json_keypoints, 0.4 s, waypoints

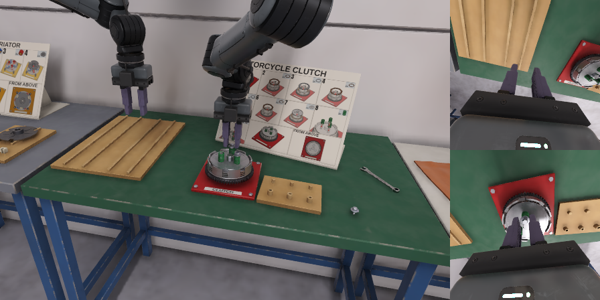R 201 -58 103, 0 0 -100, 0 -100 0, 21. L 181 212 177, 0 0 -100, 8 -100 0, 32. Base. Camera -579 -187 488, 87 17 -46, 20 -98 3
{"right": {"points": [201.0, -57.5, 222.9, 200.9, -37.5, 102.8, 201.0, -78.2, 103.0]}, "left": {"points": [180.3, 211.7, 297.3, 182.9, 186.1, 177.3, 178.6, 237.7, 177.3]}, "base": [0.0, 0.0, 0.000]}

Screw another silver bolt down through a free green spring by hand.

{"right": {"points": [201.8, -57.7, 223.1, 189.7, -41.7, 103.0, 214.1, -74.4, 103.1]}, "left": {"points": [180.1, 211.0, 297.3, 182.7, 185.3, 177.3, 178.5, 236.9, 177.3]}, "base": [-0.5, 0.2, 0.000]}
